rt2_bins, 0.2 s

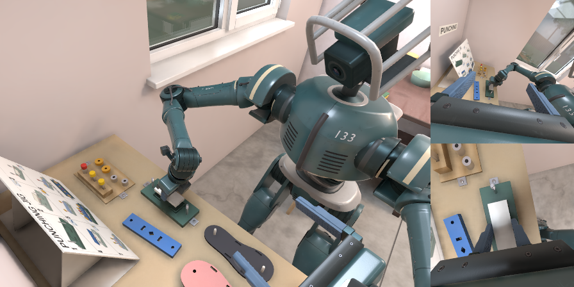R 390 -278 55, 4 -32 -95, -99 -14 1, 39. L 497 122 443, -13 -98 -18, -96 8 27, 110. Base. Camera 722 197 782, -56 -51 -66, -73 68 9

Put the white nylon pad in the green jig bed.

0 128 129 125 128 128 128 186 128 128 128 128 128 128 0 128 128 128
